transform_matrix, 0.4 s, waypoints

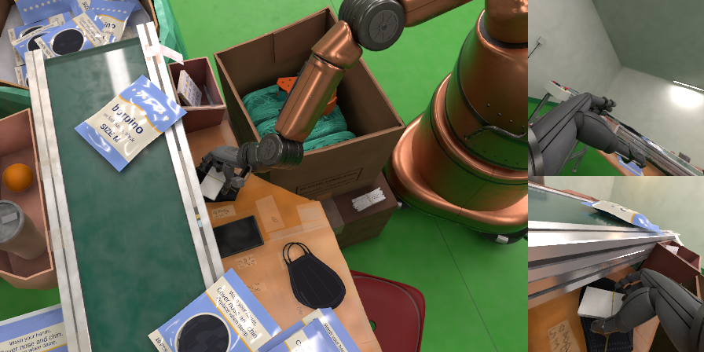R 517 -640 655, 43 -24 -87, -47 -88 1, 44, tips 13 1 105, 13 78 105, 5 37 59, -8 34 53. L 527 121 855, 15 -99 5, -92 -16 -36, 81, tips 13 10 103, 18 -89 104, 3 -89 105, -11 -90 102. Camera 928 -362 1731, -39 -15 -91, -35 94 0
right matrix: 0.768 -0.472 0.433 0.517 -0.408 -0.882 -0.237 -0.640 0.493 0.006 -0.870 0.655; gripper: 0.044; thumb: 0.013 0.001 0.105; index: 0.013 0.078 0.105; middle: 0.005 0.037 0.059; ring: -0.008 0.034 0.053
left matrix: -0.365 -0.919 0.151 0.527 -0.008 -0.159 -0.987 0.121 0.931 -0.361 0.051 0.855; gripper: 0.081; thumb: 0.013 0.010 0.103; index: 0.018 -0.089 0.104; middle: 0.003 -0.089 0.105; ring: -0.011 -0.090 0.102

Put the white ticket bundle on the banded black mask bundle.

right matrix: 0.768 -0.472 0.433 0.517 -0.408 -0.882 -0.237 -0.640 0.493 0.005 -0.870 0.661; gripper: 0.043; thumb: 0.013 0.000 0.105; middle: 0.005 0.036 0.062; ring: -0.008 0.034 0.055
left matrix: -0.365 -0.919 0.151 0.526 -0.008 -0.159 -0.987 0.121 0.931 -0.362 0.051 0.855
